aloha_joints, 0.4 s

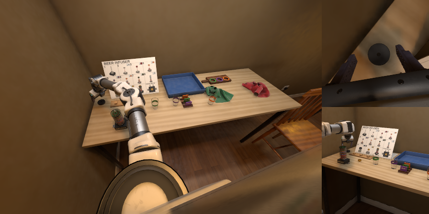R joints 7 87 -101 44 -78 49 -10, 983 263 72, 35 37 -86, 71 -70 -1, 82. Torso joints 673. Camera 245 -23 661, 63 -20 -75, -30 -95 0
[0.117, 1.511, -1.768, 0.773, -1.366, 0.859, -0.180, 0.75, 0.673]

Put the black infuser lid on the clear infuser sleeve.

[0.092, 1.491, -1.765, 0.725, -1.366, 0.848, -0.205, 0.75, 0.673]
